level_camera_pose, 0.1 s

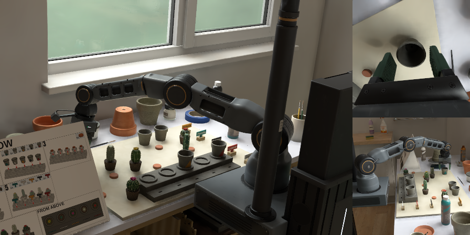R -289 773 1713, -17 98 -11, -52 1 85, 68. Base. Camera 846, 2 35 94, 100 -7 0
R428693678483598489448501585068 B500500500

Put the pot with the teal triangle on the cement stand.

R427696678483598489448500585068
